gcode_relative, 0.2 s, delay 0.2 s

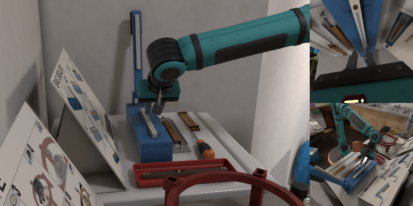R 654 -307 108, -10 -62 -78, 99 -15 0, 24. Camera 975 570 429, -33 -89 -31, -94 34 2

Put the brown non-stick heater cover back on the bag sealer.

G91 G1 X-12.5 Y2.1 Z-20.7 A0.4 B-0.2 C0.0 S24.1
